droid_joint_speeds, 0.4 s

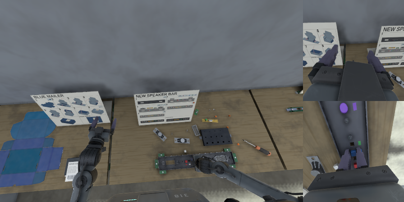R joints -29 57 -44 109 -17 -47 -11, 85 -307 22, 0 0 -100, -100 0 0, 21. L joints -45 12 0 138 0 -30 0, 371 252 312, 89 -6 -46, -15 -98 -15, 94. Torso joints 637. Base. Head -4 68. Camera 217 -4 945, 38 -3 -93, -7 -100 0

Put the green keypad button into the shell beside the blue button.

[-0.05, 0.10, 0.04, 0.16, -0.06, -0.05, 0.11, 0.78, 0.00, 0.00, 0.00, 0.00, 0.00, 0.00, 0.00, 0.00, 0.000, 0.000, 0.000, 0.000, 0.00, 0.00]
